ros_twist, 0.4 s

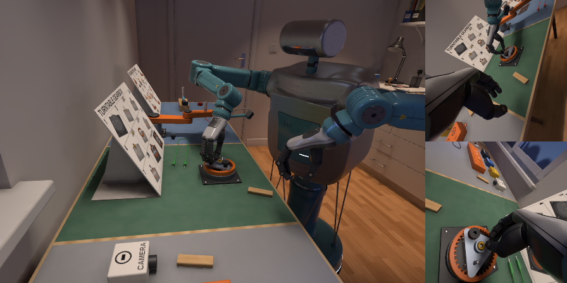R 551 -45 67, 0 0 -100, 95 32 0, 11, tips 21 35 123, 24 58 124, 7 64 125. L 502 251 133, 0 0 -100, -50 87 0, 29, tips 15 -25 124, 24 -69 125, 6 -68 125. Base. Camera 996 563 440, -54 -75 -38, -82 57 5

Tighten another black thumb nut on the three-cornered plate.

right_twist: {linear: {x: 0.000, y: 0.000, z: 0.000}, angular: {x: 0.00, y: 0.00, z: 0.00}}
right_gripper: {position: 0.000}
right_thumb: {thumb_x: -0.010, thumb_y: -0.017, thumb_z: 0.009}
right_index: {index_x: 0.003, index_y: 0.007, index_z: 0.004}
right_middle: {middle_x: 0.002, middle_y: 0.014, middle_z: 0.007}
left_twist: {linear: {x: 0.000, y: 0.000, z: 0.000}, angular: {x: 0.00, y: 0.00, z: 0.00}}
left_gripper: {position: 0.029}
left_thumb: {thumb_x: 0.000, thumb_y: 0.000, thumb_z: 0.000}
left_index: {index_x: 0.000, index_y: 0.000, index_z: 0.000}
left_middle: {middle_x: 0.000, middle_y: 0.000, middle_z: 0.000}
cmd_vel: {linear: {x: 0.000, y: 0.000}, angular: {z: 0.000}}
